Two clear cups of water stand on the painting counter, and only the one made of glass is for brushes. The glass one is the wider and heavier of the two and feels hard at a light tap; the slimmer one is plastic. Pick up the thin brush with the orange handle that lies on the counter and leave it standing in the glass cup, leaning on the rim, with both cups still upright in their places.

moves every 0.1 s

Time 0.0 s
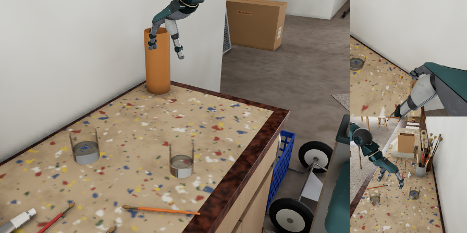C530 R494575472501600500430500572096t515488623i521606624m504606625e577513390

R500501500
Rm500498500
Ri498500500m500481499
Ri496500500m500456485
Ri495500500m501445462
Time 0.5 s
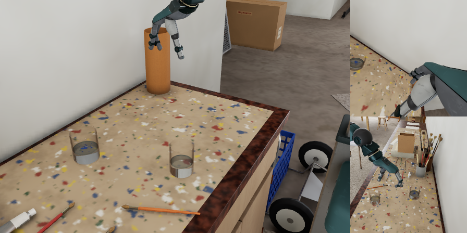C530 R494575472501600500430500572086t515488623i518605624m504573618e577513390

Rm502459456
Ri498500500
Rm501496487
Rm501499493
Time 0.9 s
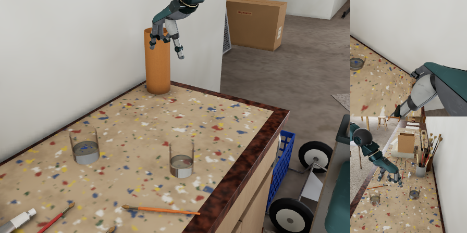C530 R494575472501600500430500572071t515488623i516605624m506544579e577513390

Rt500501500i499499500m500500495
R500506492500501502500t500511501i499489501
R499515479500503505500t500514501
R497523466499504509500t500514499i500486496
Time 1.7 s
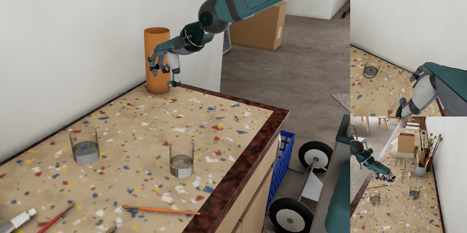C530 R491591448478598498438488578030t516515610i516577608m506544574e584508379

R495532452496503513500t501505495i501497498
R495532453496502513500t500504498
R495533452495501513500t500505498i500496499m500500498
R495533452494501513500t500501499i500499500m501500500
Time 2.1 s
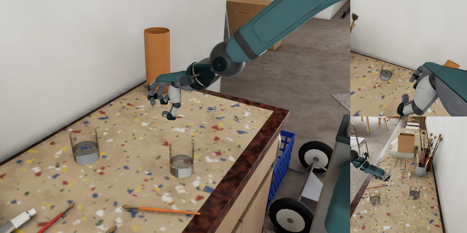C530 R489603431462593494443482580024t516520606i517574607m506544574e585507374

R495532452493500513500t501504499i501494499m500500499
R495533452493500513500t500498501i500500501m500500501
R495533452492499513500t500503500i500495499m500500499
R495533453492498512500t500498501i500502501m500500501
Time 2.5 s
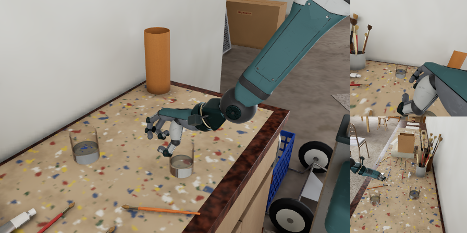C530 R486617409444582485447479582019t516523606i517570607m506544573e578509375

R494532454491498512500
R495529459492497511500t500498500
R496523467493497509500
R497515478495498506500
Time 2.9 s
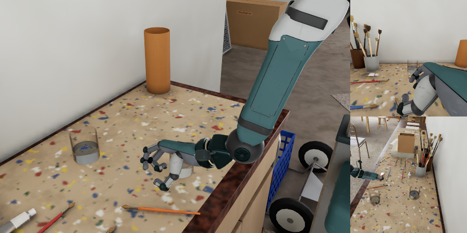C530 R484627394434571475447480582022t517521606i517573608m506544574e564515376

R499508489i499501500
hold
hold
R499501499
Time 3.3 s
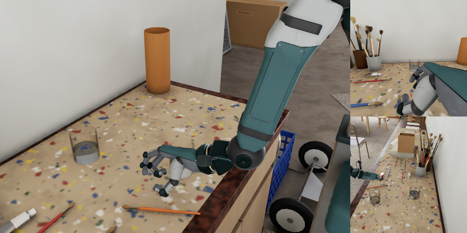C530 R484628392433570474447480582023t517521606i516573608m506544574e562517376

hold
hold
R499502500
hold
hold
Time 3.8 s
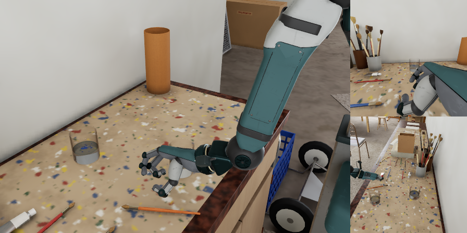C530 R484628392433570474447480582023t517521606i516574608m506544574e561517376

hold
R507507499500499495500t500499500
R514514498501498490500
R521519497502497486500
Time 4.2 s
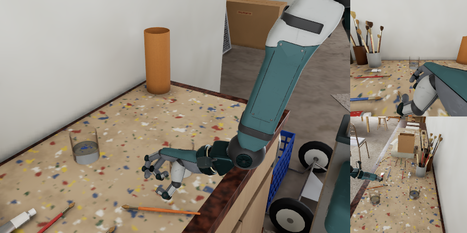C530 R487631392438574473445483582023t517520606i516574608m506544574e562516376

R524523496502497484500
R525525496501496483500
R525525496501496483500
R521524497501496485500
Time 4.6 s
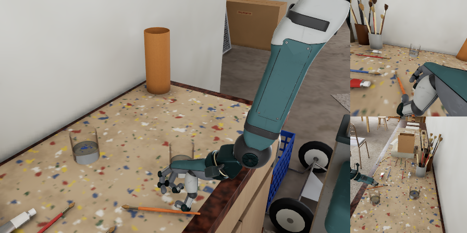C530 R497641390459587472438496578024t517520606i516574608m506544574e564515376

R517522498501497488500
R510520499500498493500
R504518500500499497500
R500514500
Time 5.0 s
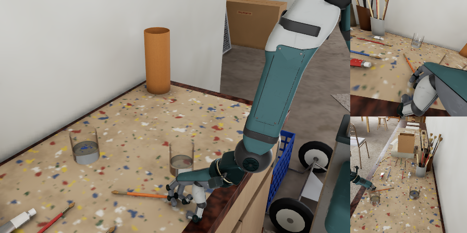C530 R503649389470591471435503576024t517520606i516574608m506544574e560518377

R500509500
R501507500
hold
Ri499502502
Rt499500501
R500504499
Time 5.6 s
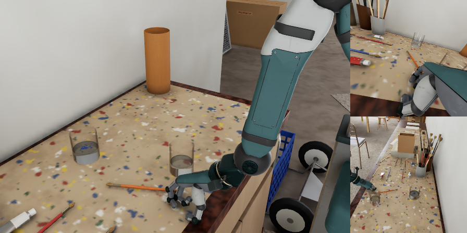C530 R502650389469591472435502576023t517520606i517572606m506544574e559519378

R498496500i499503503
R495486502t499500501
R485483512501501499500
R476486523501501498500i500499499
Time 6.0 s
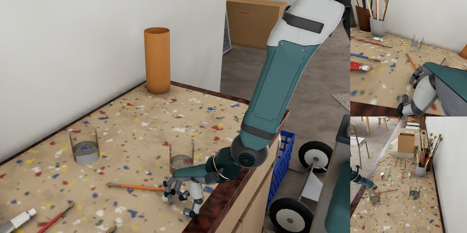C530 R500645391470591472435503576025t516520607i516575609m506544574e563516377

R468493531502501498500t500500499
R467498534502502498500
R474506531502502498500
R483513526
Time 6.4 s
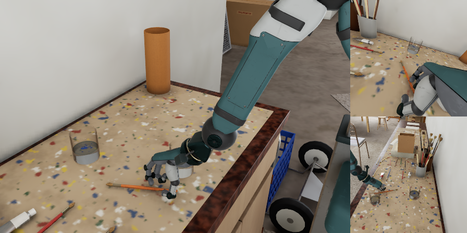C530 R488644404473593474437503578024t516520606i516574608m506544574e560519381

R492516517501502500500
R498515510
R501512505
R501509502
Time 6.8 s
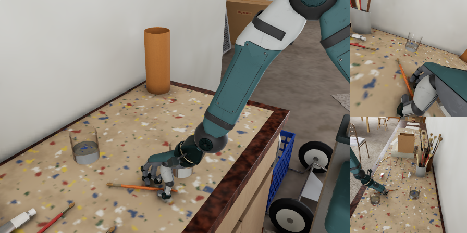C530 R485649409473593475439503579024t516520606i516574608m506544574e555523385

hold
hold
R501505500t500504500i500496501
hold
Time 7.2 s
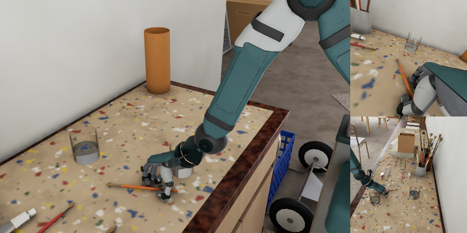C530 R485650410472593476439502579021t517521606i517571607m506544574e555524385

Ri500496501
Rt500504501i500496501
Ri500496501
Ri500496501
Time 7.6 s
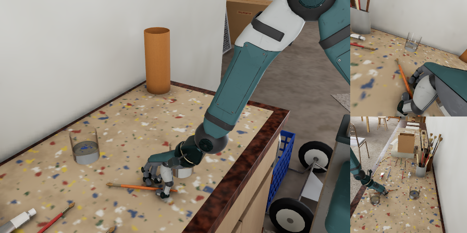C530 R485650410472593476439502579016t517524607i517567607m506544574e555524385

Rt500503500i501496501
Rt500504500i501496501
Rt500502500i501496501
Rt499498500i500495500
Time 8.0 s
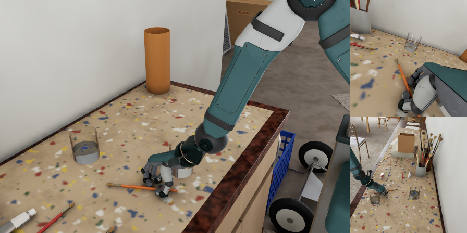C530 R485650410472593476439502579011t518527606i518563608m506544574e555524385

hold
Ri500495500
Ri500496501
Ri500496501
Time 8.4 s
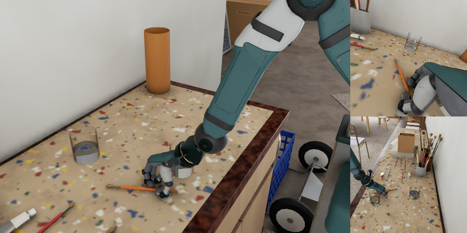C530 R485650410472593476439502579010t517526606i519558607m506544574e555524385

Ri500496501
Ri500496501
Ri501496501
Ri501496500
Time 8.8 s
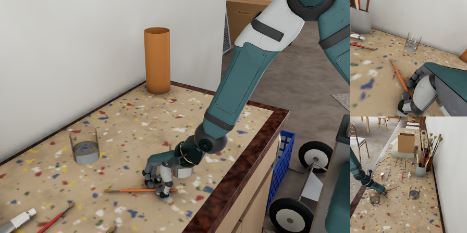C530 R485650410472593476439502579008t517525606i519554607m506544574e555524385

Rt500501500i500499500
Rt500503500i500499499m500500498
Rt500504500i500498499m500500497
R499502498500499499500t500504500m500500497
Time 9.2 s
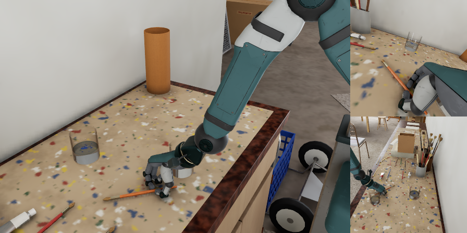C530 R486650409473593476439502579004t518529605i519552606m506544572e555524385

R497500499501498498500i500497499m500500497
R496500500502497498500t500503499i500497499m500500497
R496500501502496497500t500502500i500498500m500500497
R494500501503494496500t500501500m500500497
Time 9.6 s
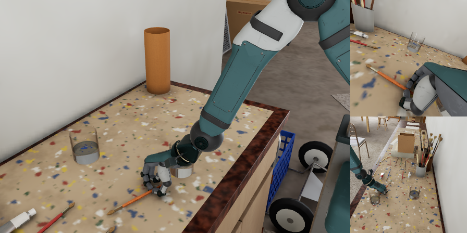C530 R484650410477595477435503576001t518531606i519550607m506544569e555524385

R493500502504493496500
R493501502505492496500t500501500i500498499
R493501502505492496500
R493501502505492496500
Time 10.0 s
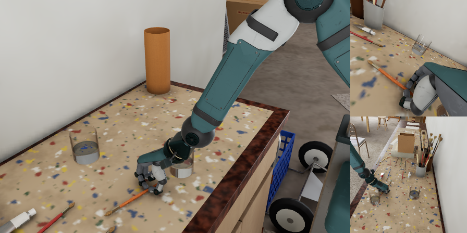C530 R481650411486597481427502568001t518531606i519550607m506544567e554524385

R493501502505492496500
R493501502505492496500
R493501502504492496500
R493501502504493497500
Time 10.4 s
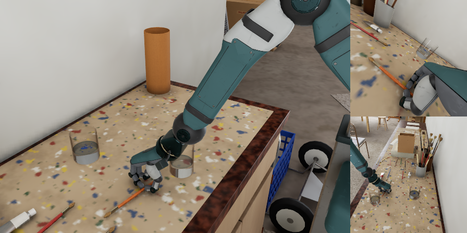C530 R479650412493599485420503560001t518531606i519550607m506544567e552525385

R494501502504493497500
R495501502503494498500
R496501501503496499500
hold
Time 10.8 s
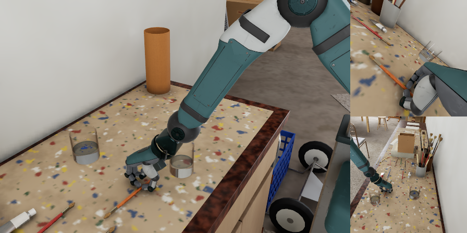C530 R477650413497599490415503553001t518531606i519550607m506544567e551526385

hold
R500502500500500500500
hold
R500501500
hold
R500499500
R500496500
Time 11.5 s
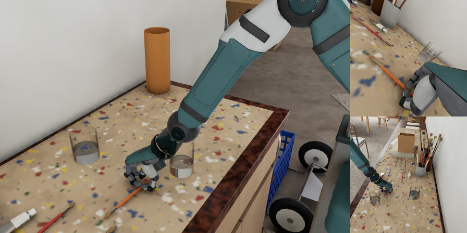C530 R477649413497599490415502553001t518531606i519550607m506544567e552526385

R500492500
R500488500
R499482501t500502499i501497499
R498473501
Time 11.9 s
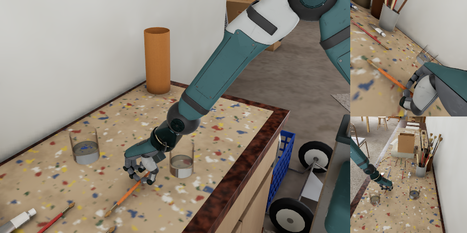C530 R477643413497599490415502553000t518532606i520550608m506544567e555523384

R496465502501499500500
R493460504503498501500
R490461506503497502500
R491467506503498502500
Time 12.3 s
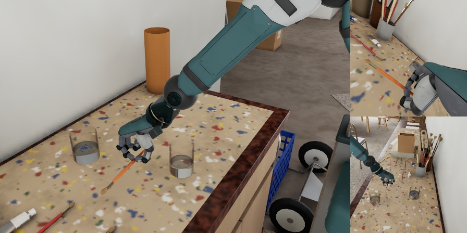C530 R474626415495600494414499550000t518532606i520550608m506544567e562517380

R493478504502498502500
R497491502
R499499500
R500501500500500500500
hold
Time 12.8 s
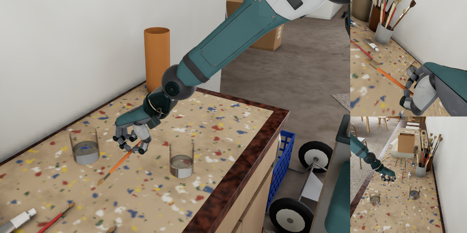C530 R472622416494600495413497549000t518532606i520550608m506544567e564516379

hold
R500502500
hold
R501502500
hold
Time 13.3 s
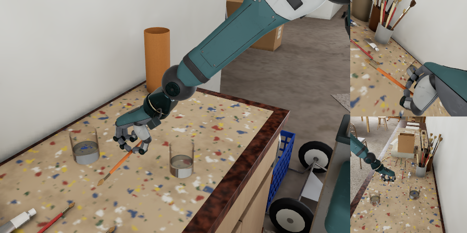C530 R473622416494600495413497549000t518532606i520550608m506544567e564516380

hold
hold
R494491508504497501500
R487480516508494501500
R482473523511491501500
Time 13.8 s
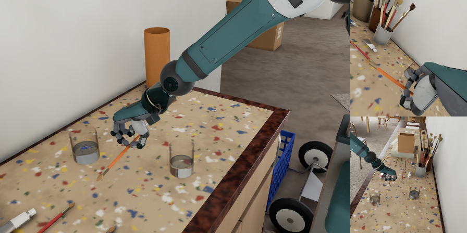C530 R471620418493600499412495547000t518532606i520550608m506544567e565516380

R479472527514489502500
R477473529516489502500
R476475530516489502500i500496497
R477479530516489502500
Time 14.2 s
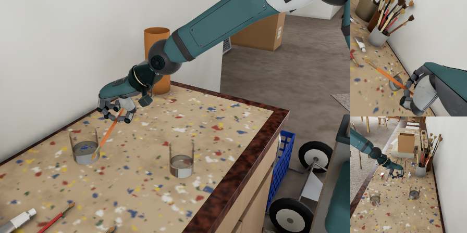C530 R461606431490598520405484528000t518532606i520550608m506544567e563517382

R477483530517490501500t501502499i501495497m500500499
R477485530517490501500m500501498
R477488529517490501500t501503498i501494496m500501498
R478490529518491501500m500501498
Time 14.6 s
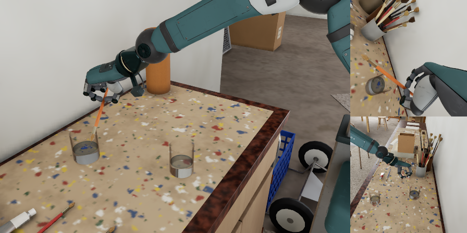C530 R451599445485590541403479509000t519533607i522550608m506545565e558522386

R478491529518491501500m500500498
R478493529518492500500t500502498
R478495529518492500500
R479496527518493500500
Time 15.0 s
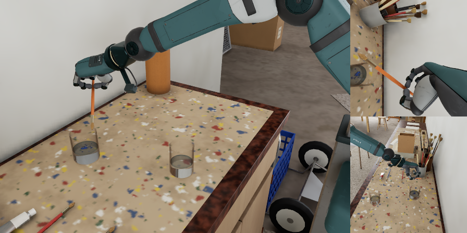C530 R441595458479577560402480492000t519533607i522550608m506545563e552528391

R480497525516494500500
R484499520513495499500
R489500515510496500500
R495500508506498500500
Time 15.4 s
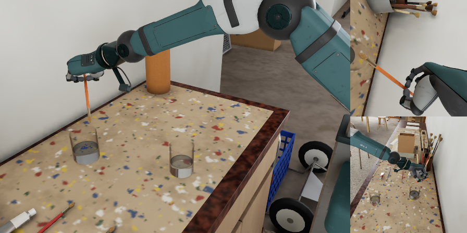C530 R435594466476566571403483482000t518533607i522550608m506545563e548535395

Ri498495496
R500501500t500500499i498497497m500500501
Rm500500502
Ri501497498m500499503
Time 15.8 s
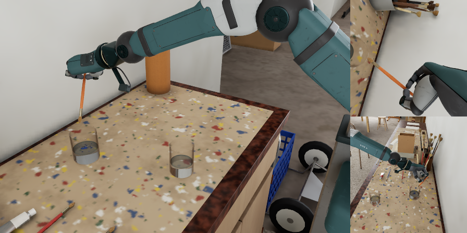C530 R434594468475563573403484480000t519532606i519550608m506545564e547535395

Rm500499503
R501505498
R504513496
R505522493501499501500
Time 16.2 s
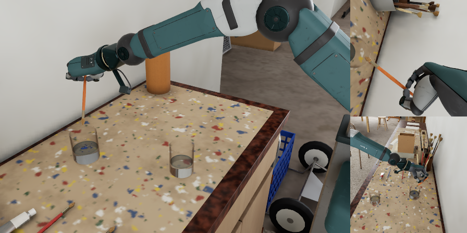C530 R435596467475563573403484480000t519532606i520550607m506544567e547535395

R504528490
R502532488500498500500
R499533487500498500500
R498530487500498500500
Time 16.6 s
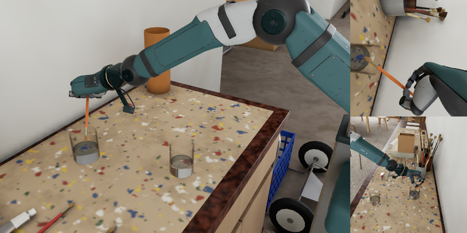C530 R435608463473563573404483478000t519532606i520550607m506544567e545537395

R498528488500498500500
R498522490
R499517492500499500500
R499512495500499500500
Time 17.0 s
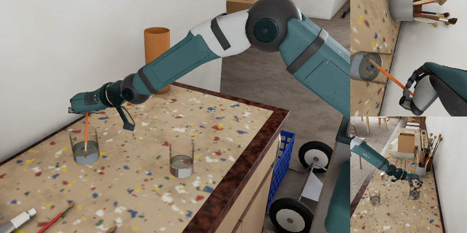C530 R435617458471562573404483476000t519532606i520550607m506544567e543540395

R499509496
R499507498
hold
hold
